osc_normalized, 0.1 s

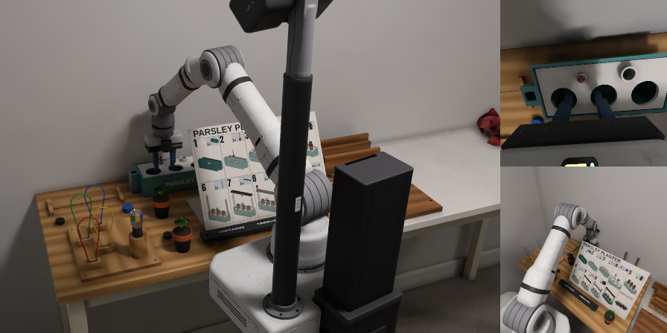R 704 55 74, 1 0 -100, -18 -98 0, 42. Base. Camera -875 784 984, 74 -50 -46, -55 -84 3

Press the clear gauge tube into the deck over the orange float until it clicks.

[-0.008, -0.039, 0.106, -0.007, 0.000, 0.028, 0.24, 0.000, 0.000, 0.000]
